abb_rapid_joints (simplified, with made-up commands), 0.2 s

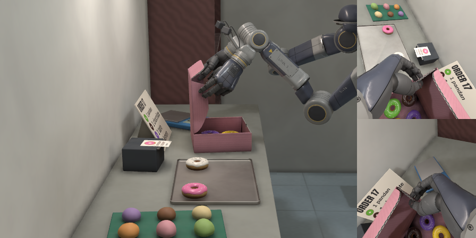R joints 31 71 -63 92 28 -93 136, 642 -163 215, 64 43 -64, 29 -90 -32, 3, tips 20 38 123, 25 55 126, 8 57 126, -10 43 56, -22 42 51. L joints -37 54 15 81 -39 -92 103, 642 26 214, 64 -43 -63, -29 -90 32, 2, tips 17 -40 124, 24 -56 126, 6 -58 128, -10 -43 56, -22 -42 51. Torso joints 523. Base. Camera 785 1883 618, -3 -97 -26, -100 4 -2
T_ROB_R: MoveAbsJ [30.7,70.8,-63.1,91.6,27.7,-93.3,136.0], v10, fine, tool0;
T_ROB_R: g_MoveTo 3.3;
T_ROB_R: Set_thumb [20.0,37.7,123.4];
T_ROB_R: Set_index [24.9,55.4,125.5];
T_ROB_R: Set_middle [7.7,56.7,126.3];
T_ROB_R: Set_ring [-10.1,42.8,56.1];
T_ROB_R: Set_little [-21.9,41.6,50.9];
T_ROB_L: MoveAbsJ [-36.7,54.4,14.8,80.8,-39.2,-91.7,103.1], v10, fine, tool0;
T_ROB_L: g_MoveTo 2.4;
T_ROB_L: Set_thumb [17.3,-39.8,123.7];
T_ROB_L: Set_index [24.3,-56.3,125.5];
T_ROB_L: Set_middle [6.0,-58.2,127.6];
T_ROB_L: Set_ring [-9.7,-42.7,55.5];
T_ROB_L: Set_little [-21.9,-42.0,51.1];
Set_torso [523.2];
Set_base [0.0,0.0,0.0];

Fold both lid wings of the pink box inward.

T_ROB_R: MoveAbsJ [30.3,70.4,-63.0,91.6,28.7,-91.7,135.1], v50, fine, tool0;
T_ROB_R: g_MoveTo 0.3;
T_ROB_R: Set_thumb [17.0,49.7,119.4];
T_ROB_R: Set_index [22.0,46.4,122.6];
T_ROB_R: Set_middle [5.7,45.7,121.3];
T_ROB_R: Set_ring [-10.6,42.4,55.6];
T_ROB_R: Set_little [-21.5,41.5,50.9];
T_ROB_L: MoveAbsJ [-37.0,54.4,15.0,80.4,-37.2,-90.8,102.5], v40, fine, tool0;
T_ROB_L: g_MoveTo 0.0;
T_ROB_L: Set_thumb [17.3,-54.8,118.7];
T_ROB_L: Set_index [22.3,-47.3,122.5];
T_ROB_L: Set_middle [6.0,-45.2,121.6];
T_ROB_L: Set_ring [-9.8,-42.9,55.2];
T_ROB_L: Set_little [-21.5,-42.0,51.1];
Set_base [0.0,0.2,0.0];
